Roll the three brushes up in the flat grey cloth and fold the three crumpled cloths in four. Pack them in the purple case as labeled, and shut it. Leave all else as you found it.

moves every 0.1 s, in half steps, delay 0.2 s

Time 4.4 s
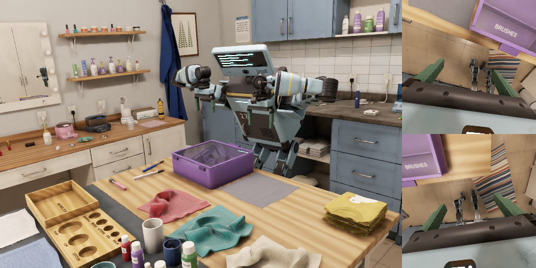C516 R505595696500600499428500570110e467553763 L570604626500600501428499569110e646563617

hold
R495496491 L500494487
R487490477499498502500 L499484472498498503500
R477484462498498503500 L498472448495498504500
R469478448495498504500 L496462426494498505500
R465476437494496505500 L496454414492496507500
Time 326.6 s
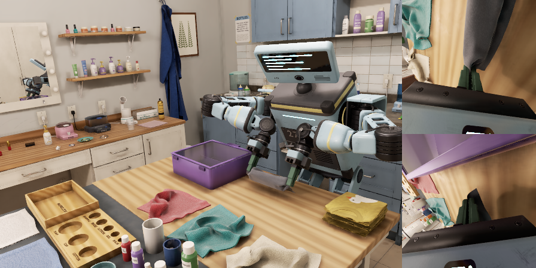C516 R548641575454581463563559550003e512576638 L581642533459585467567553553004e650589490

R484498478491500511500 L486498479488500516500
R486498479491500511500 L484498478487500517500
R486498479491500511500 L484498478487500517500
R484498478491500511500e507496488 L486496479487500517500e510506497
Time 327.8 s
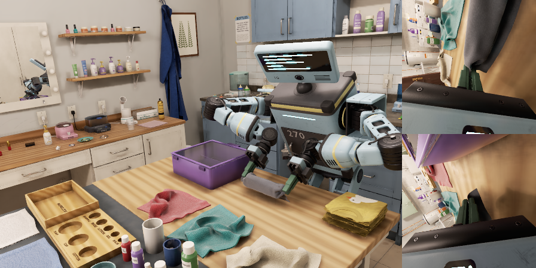C516 R541643564440564452550577540003e515579631 L574644522437558449545581537004e655596490

R521516516502500497500 L519516515507500491500
R521514516504500495500 L521512516509500489500
R521512516505500494500 L521512516509500489500
R519510515509500489500 L518512516510500487500
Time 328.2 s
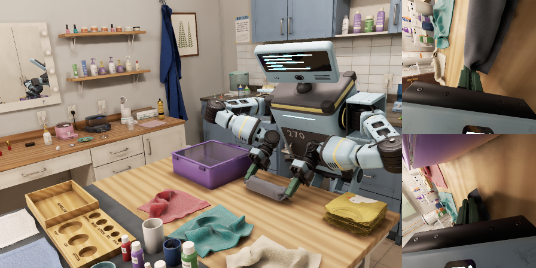C516 R545647567441566453551575541003e516583629 L578649525440564452550577540004e655598490

R519510515511500486500 L516510515512500484500
R517510513513500483500 L517508513515500484500
R517508513513500483500 L517508513515500484500e503486500
R516508515513500483500 L519510515513500483500e498486499
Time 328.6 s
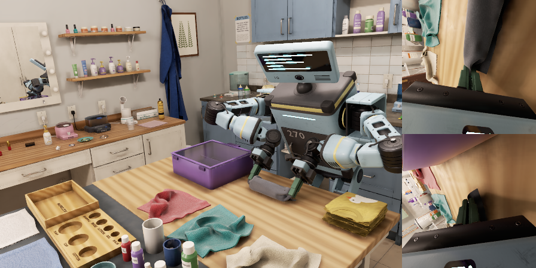C516 R549649570446572457556569545003e516584629 L582651529446572457556569545004e655597490

R519508515513500483500 L517508513513500483500e500490500
R519508515515500484500 L517508513513500483500e500490500
R517506513514500485500 L517508513512500484500
R516508515513500483500 L519508515513500483500
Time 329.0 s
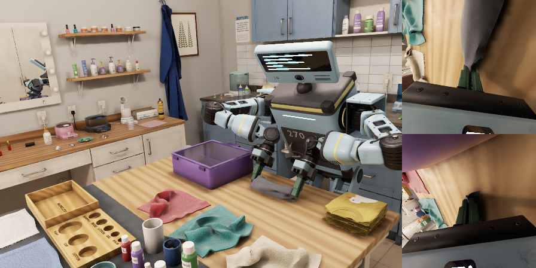C516 R553651573456582465565557551003e514584632 L586652532456582465564557552004e656595489

R517506513513500483500 L516506515513500483500
R517506513513500483500e498498506 L516506515513500483500
R517506513512500484500 L519508515513500483500
R519504515512500484500 L519506515515500484500
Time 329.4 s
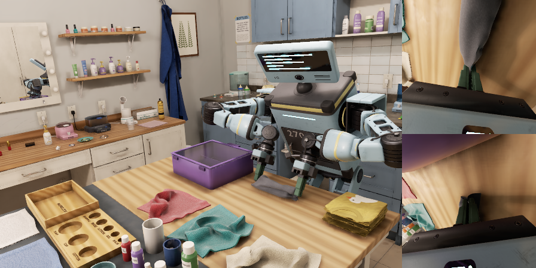C516 R557652576466590474571543556003e514585634 L589654535466590473570543557004e656593489

R519504517513500483500 L519504515514500485500
R519506517513500483500 L521506516512500484500
R521506516513500483500 L521506516513500483500
R522504517515500484500 L522506517513500483500
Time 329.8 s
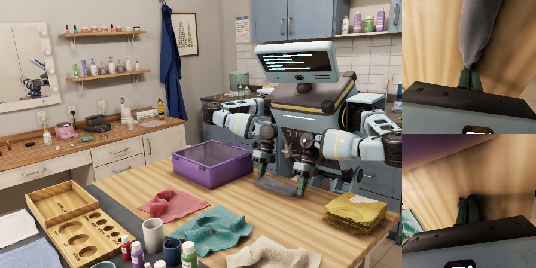C516 R561653579478596482575528560003e513585635 L594655538478596483575528560004e656593489

R524504518515500484500 L524506518513500483500
R524504518512500484500 L524506518512500484500
R524504518511500486500 L525506520512500484500
R524504518510500487500 L525506520510500487500
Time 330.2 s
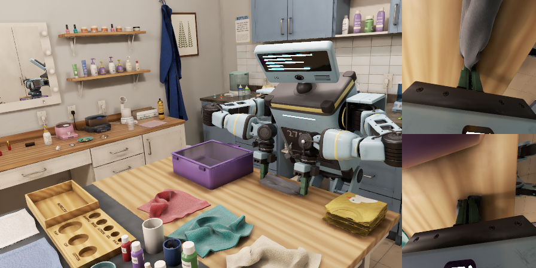C516 R565654583490599493578513562003e512587636 L598656542489599492577513562004e656593489

R524504518506500492500 L524506518506502492500
R519502517504500495500 L521506516504502495500
R515502514505500496500 L516506512502500494500
R508502506 L511504506
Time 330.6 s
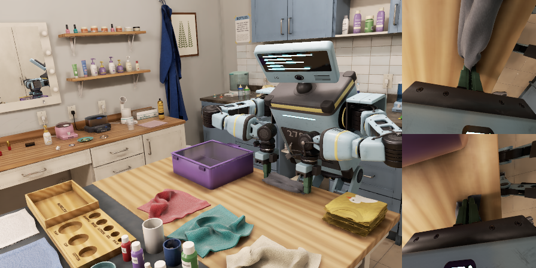C516 R570655587498600499578502562003e512590636 L603656546498600499578502563004e656594489

hold
L500504500500500500500
L500504500
hold
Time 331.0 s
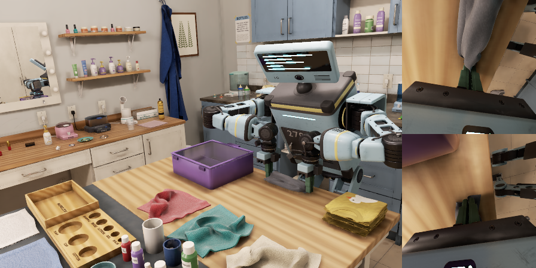C516 R572655588500600501578500562003e512590636 L605656547500600500578500563004e656594489

hold
L500502500
Le497494500
hold
hold
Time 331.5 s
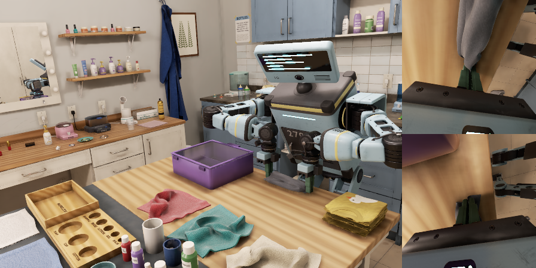C516 R572655588500600501578500562003e512590636 L605656547500600501578500563004e656594489

hold
hold
hold
hold
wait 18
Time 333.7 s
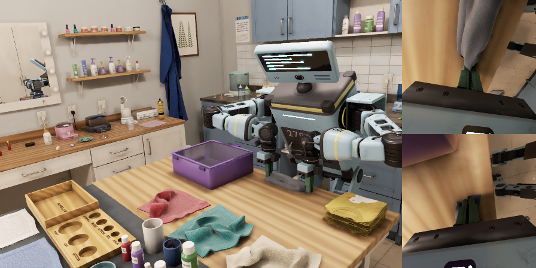C516 R572655588500600501578500562003e513590636 L605656547500600500578500563004e656593489

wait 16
R500500500498500499510 L500502500500500500503
R500500500498500499506 L501500498500500500505
R500498500
R498496499500500500505 L500498500497500500507
L498498499
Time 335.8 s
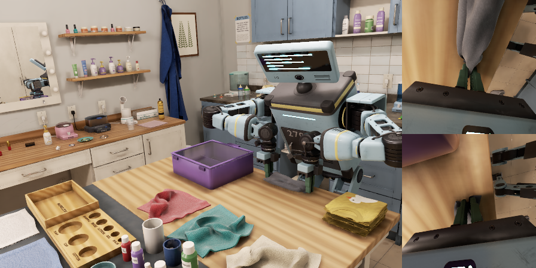C516 R572655588500600500578500562008e512590636 L605656547500600501578500563007e657593489

R497498500499500502518 L498496499500502500518
R500496500
R500496500500500500522 L500498500500500500522
R500496500 L500498500
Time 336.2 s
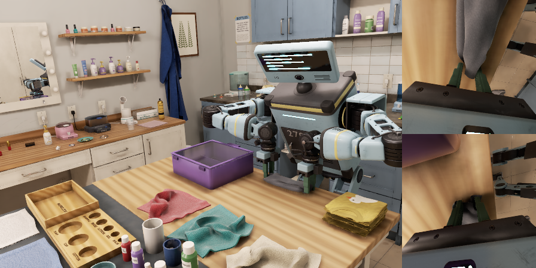C516 R572654588500600500578501562032e512590636 L605656547500600500578500562033e656593489

L500496500
R500498500
hold
hold
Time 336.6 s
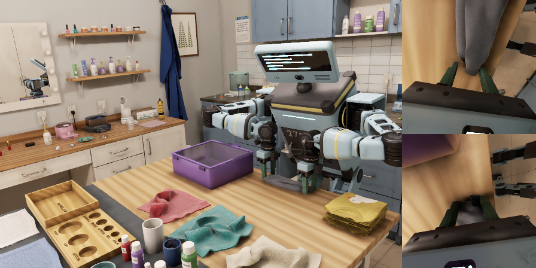C516 R572654588500600500578500562050e512589636 L605655547500600500578500562050e656593489

hold
R499490502500500500518 L501490498500500500518
R496476502500498500530 L505476496500500500530
R493462502e495470509 L505460494
R490454503e497464510 L503452492
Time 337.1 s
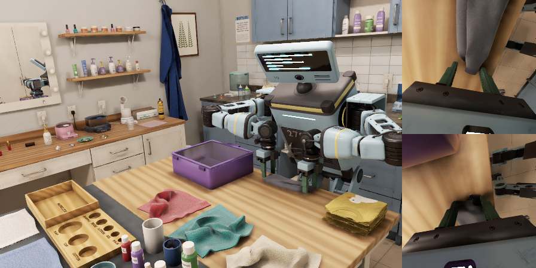C516 R572652588500600500578500562059e512589637 L605653547500600500578500562060e656592489

R487448500 L501448493
R487448497 L499450492
R490458497 L499460492
R493470499 L499470494
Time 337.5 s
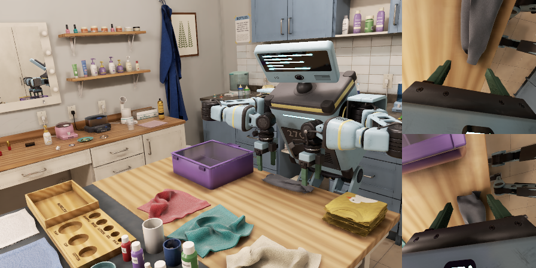C516 R570642589500600499578500563080e511582639 L606643545500600500578500562080e659587489

R496486499 L501484498
R498496499
hold
hold
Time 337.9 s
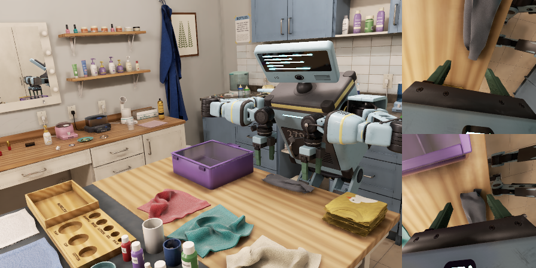C516 R568636588500600500578500563080e511579641 L606638544500600500578500562080e660583489

hold
B504501500
B516505501
L497502498 B531511502
B543515502
B547517502
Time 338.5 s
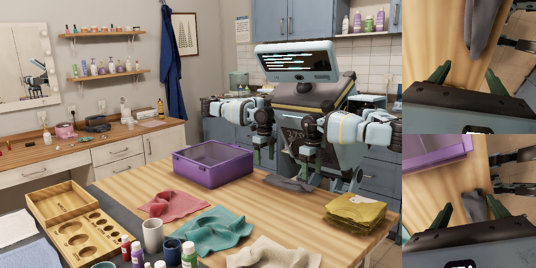C516 R568636587500600499578501563080e510578638 L605637543500600500578501562080e658583486

B543515502
B531511502
B515505501
hold
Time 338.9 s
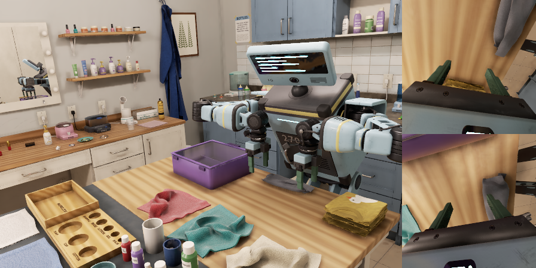C516 R557636568500600500577500563080e499579620 L594638524500600500578500563080e649583470

hold
hold
hold
hold
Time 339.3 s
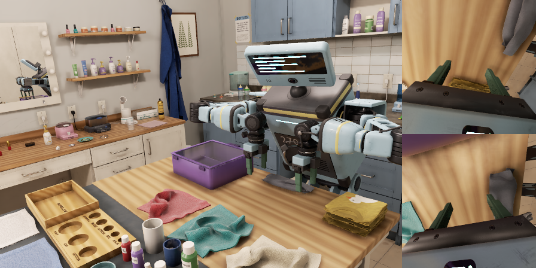C516 R555636566500600500577500564080e497579617 L593637522500600500578500563080e647583466

hold
hold
R486496489500500500497 L483496489500500500497
R468492473500500500492 L463492476500500500492
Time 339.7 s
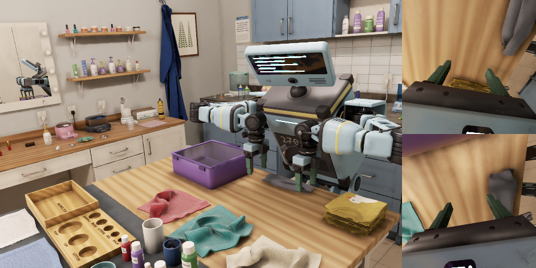C516 R555636565500600500577500564080e497579617 L593638521500600500578500563080e647583466

R447488457 L443488463
R436486445500500500495 L428484452500498500495
R431484442 L422482447
R430484441500498500495 L419482448500500500495e461488508
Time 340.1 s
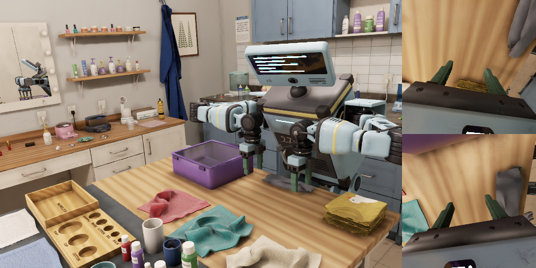C516 R549635560500600500577500564072e497579618 L586636517500600500578500563072e645583467

R430482441 L419482448e457488510
R430482441500500500495e509490482 L419482448499500502495e456488511
R430482441 L421482449
R430482441499500502495 L421480449499498502495
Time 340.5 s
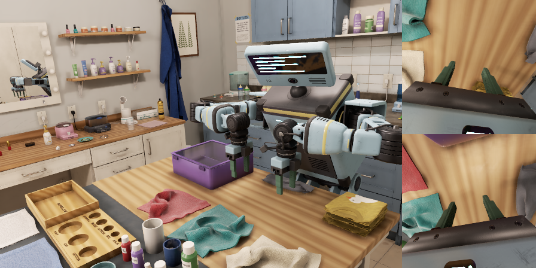C516 R534631547500600500577500564062e498578616 L568632505500600501577499563062e636581468

R431486442 L421482449500498500500
R433484443 L422482450500498500497
R445486453 L436486458
R460490467 L455490470
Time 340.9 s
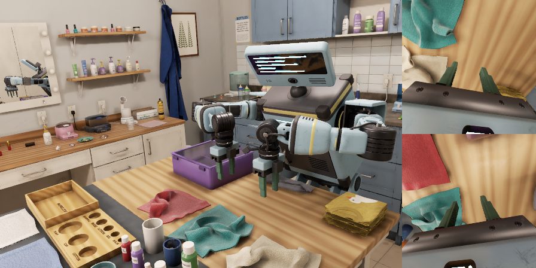C516 R517627533500600500577499564052e502577608 L549628493501600501577499564049e622580473

R481494483 L477494484
R495498494499498502497
hold
R500500500500500500500
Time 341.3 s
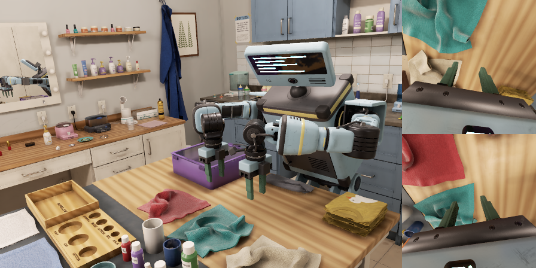C516 R509625527500600500577500564052e504577604 L541626488500600501576499564049e617579476

hold
hold
hold
hold
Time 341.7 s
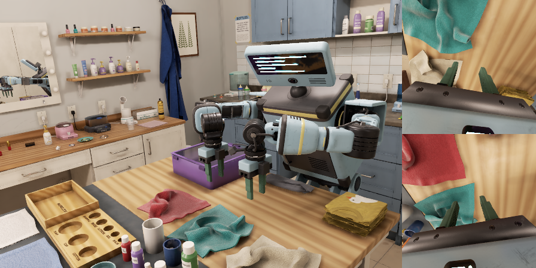C516 R509625527500600500576500564049e504577604 L541626488500600500576500565049e617579476

hold
R501510498 L494510501500494500500
R501522496500502500500 L490522500500486500500e492502504
R501536493500504500500 L484534501500476500500
R499542492500504500497 L480540500500468500497
R499546492500504500500 L479548501500466500500
R500546490500504500500 L479548501500466500500
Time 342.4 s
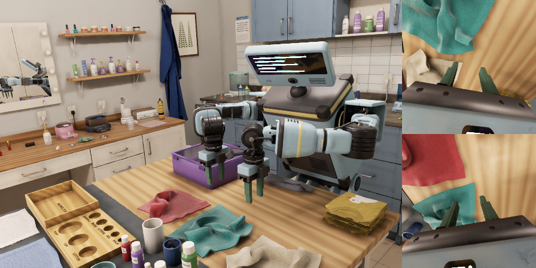C516 R510629526500600500577500563049e504579603 L539630488500600500570500572049e616580477

R501550493500504500500 L482548501499466502500
R501550493 L483550502499468502500
R501554496500502500500 L487554500500478500500
R500556497 L493556499500490500500e494524505
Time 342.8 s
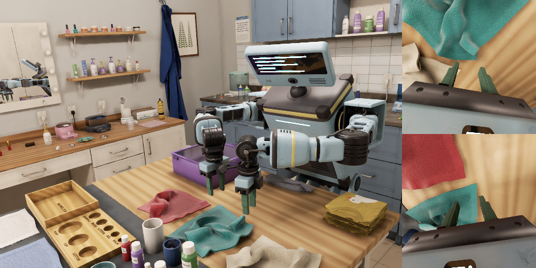C516 R509639524500600500579500561046e504584601 L535641488500600500549500587046e612586479

R500550500 L497548500500496500500e498518503
R500536500 L500536500500496500500
R500520500 L500520500
hold
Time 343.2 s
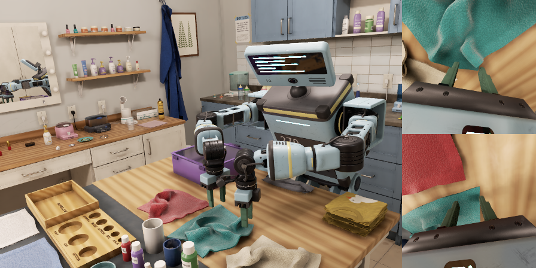C516 R509651523500600500580500560046e505590601 L533652488500600500539500592046e610591480

hold
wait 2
R500502500 L500500500
R500504500 L500504500
R500506500 L500506500
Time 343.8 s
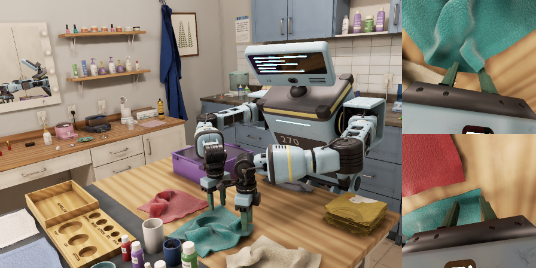C516 R509653523500600500580500560046e505591600 L533654488500600500538500592046e610592480

R500506500 L500508500
R500508500 L500506500
R500508500 L500506500500500500497
R500508500 L500506500500500500508
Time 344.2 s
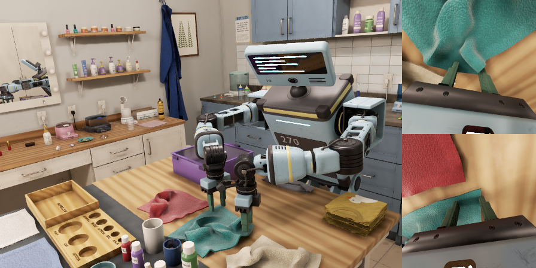C516 R509654523500600500580500560046e505592600 L533656488500600500538500592046e610593480

R500506500500500500497 L500508500
R500508500500500500496 L500508500
L500508500
R502506501500500500503
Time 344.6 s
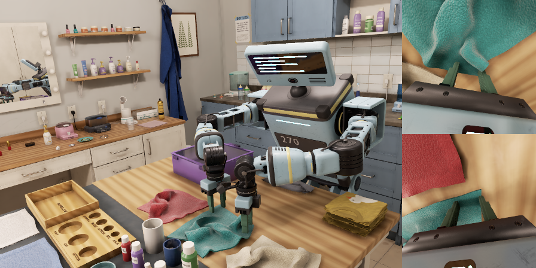C516 R509655523500600500580500560042e505593600 L533657488500600500538500592044e610593480

L500508500
R500508500501500498493 L500508500500500500494
hold
hold
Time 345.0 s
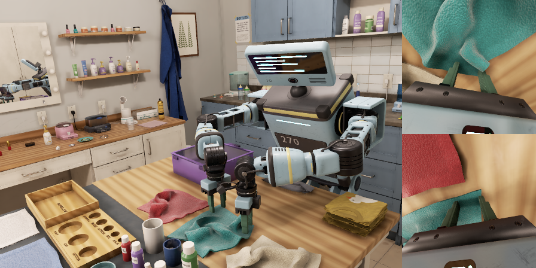C516 R510655523500600499580501560045e505593601 L533657488500600499538500592044e610594480

R500506500 L500506500
R500506500500500500493 L500506500501500498492
hold
L500508500
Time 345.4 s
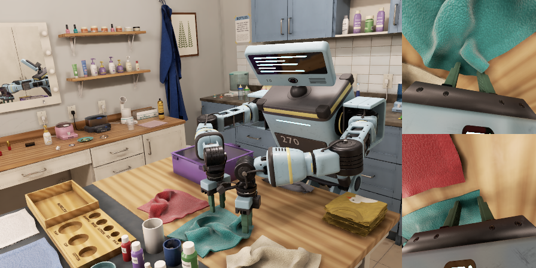C516 R509655523500600500580500560038e505593600 L533657488500600499538501592039e610594480

hold
R500508500503500500493 L500506500500500500494
hold
L500508500
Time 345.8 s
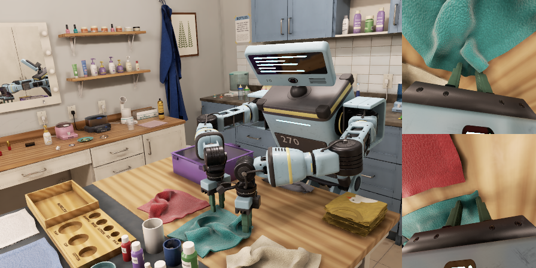C516 R509655523500600499580501560026e505593600 L533657488500600499538500592026e609594480

hold
R500508503501500498493 L500508500501500498493
hold
hold
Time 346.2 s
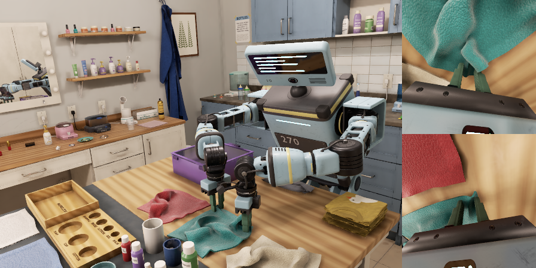C516 R509655523500600500580501560020e505592600 L533657488500600499538501592020e610594480

hold
R499506502500500500493 L502508501500500500493
hold
R499508502
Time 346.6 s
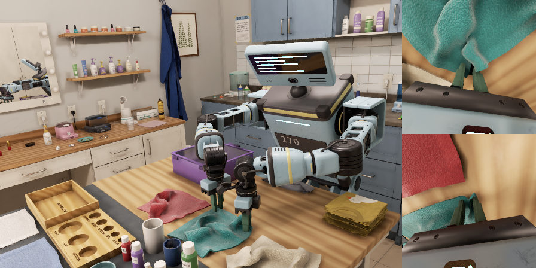C516 R509655523500600500580500560014e505593600 L533657488500600499538501592013e609594480

hold
R499508502503500500495 L502506501501500498495
hold
L502508501
hold
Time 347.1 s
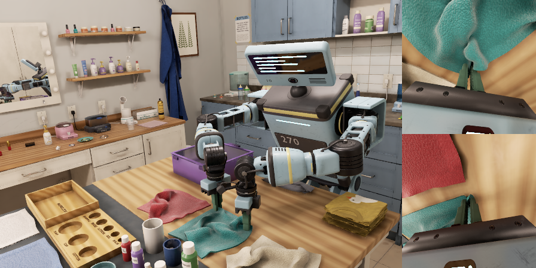C516 R509655523500600500580500560008e505593600 L533657488500600499538501592007e610594480

hold
R502506501
hold
R500508500
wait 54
R500504503 L502506501
R500498503 L502502501503502500500
R499494504498498499500 L504494501503504500500
R499488504 L506488502503506500500
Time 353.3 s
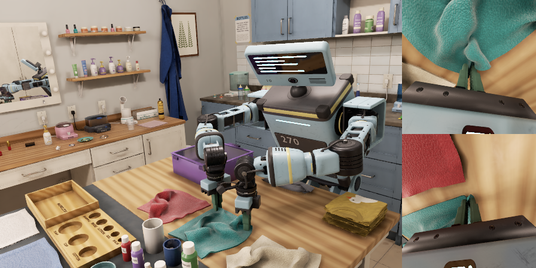C516 R509655523500600500580500560007e505592600 L533657488500600499538501592007e610594480

R498484506500498500500 L506484502500508500500
R498482506 L506484499500508500500
R498484506 L507484498500508500500
R498484506500498500500 L507484501500510500500
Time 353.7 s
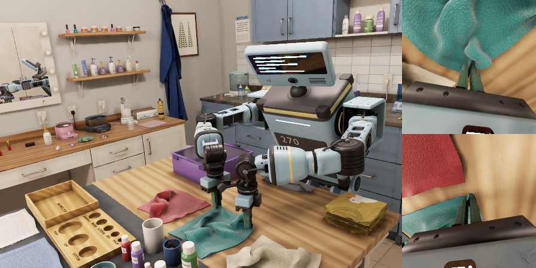C516 R509653524500600499579500561007e504591602 L534655488500600500542500591006e611593479

R498484506 L507484501500510500500
R498484506 L506484499501508498500
R498486506501498498500 L506484499501508498500
R498486506 L506484499500510500500
